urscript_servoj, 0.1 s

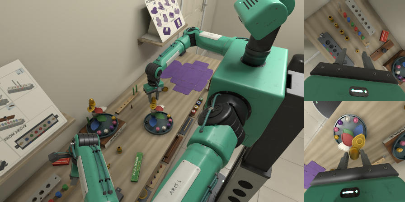R joints 80 32 -98 112 77 -80 114, 491 -84 200, 0 0 -100, 53 85 0, 38. L joints 53 83 -66 117 55 -75 -100, 514 515 254, 33 27 -90, 65 -76 1, 51. Torso joints 777. Base. Camera 72 670 975, 37 -64 -67, -87 -49 0
servoj([1.4001, 0.5526, -1.7189, 1.9488, 1.3436, -1.4043, 1.9829]) # right
rq_move(167) # right
servoj([0.9302, 1.4501, -1.1448, 2.0500, 0.9658, -1.3135, -1.7422]) # left
rq_move(137) # left
set_torso([0.777])
set_base([0.000, 0.000, 0.0000])

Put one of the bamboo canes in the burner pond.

servoj([1.4004, 0.5539, -1.7179, 1.9494, 1.3462, -1.4051, 1.9806]) # right
servoj([0.9305, 1.4491, -1.1449, 2.0494, 0.9653, -1.3141, -1.7421]) # left
set_base([0.000, 0.000, 0.0002])
